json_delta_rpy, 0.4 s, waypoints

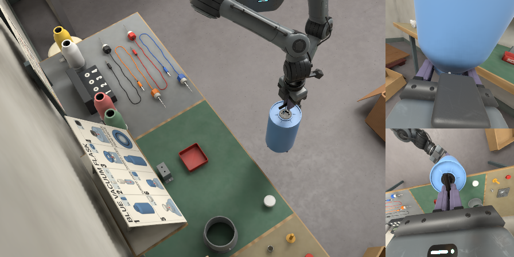R 458 115 369, 0 0 -100, 88 47 0, 9. L 461 108 34, 92 -39 0, -39 -92 0, 67. Camera 1210 -149 1627, -48 -6 -88, 5 100 -9

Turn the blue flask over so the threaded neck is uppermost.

{"right": {"position": {"x": 3.8, "y": -6.3, "z": -6.0}, "rotation": {"roll": 6.3, "pitch": 3.6, "yaw": 0.2}, "grip": 0.00}, "left": {"position": {"x": 0.2, "y": -0.2, "z": 0.3}, "rotation": {"roll": -0.1, "pitch": 0.2, "yaw": -0.3}, "grip": 0.63}}
